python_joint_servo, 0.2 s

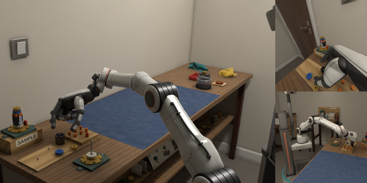R joints 63 51 51 26 96 -69, 572 -492 100, 22 65 -73, 95 -32 0, 42, tips 21 24 177, 21 113 178, 9 61 105, -14 57 93, -30 55 84. Torso joints 337. Base. Camera 380 789 703, -9 -94 -33, -100 8 3
arm.servo_j([1.095, 0.882, 0.887, 0.451, 1.684, -1.206])
arm.gripper.move(0.042)
arm.move_thumb(0.021, 0.024, 0.177)
arm.move_index(0.021, 0.113, 0.178)
arm.move_middle(0.009, 0.061, 0.105)
arm.move_ring(-0.014, 0.057, 0.093)
arm.move_little(-0.030, 0.055, 0.084)
torso.move(0.337)
base.move(0.000, 0.000, 0.000)

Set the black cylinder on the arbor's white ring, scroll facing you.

arm.servo_j([1.097, 0.980, 0.791, 0.509, 1.668, -1.177])
arm.gripper.move(0.039)
arm.move_thumb(0.021, 0.023, 0.177)
arm.move_index(0.021, 0.111, 0.178)
arm.move_middle(0.009, 0.062, 0.104)
arm.move_ring(-0.014, 0.058, 0.093)
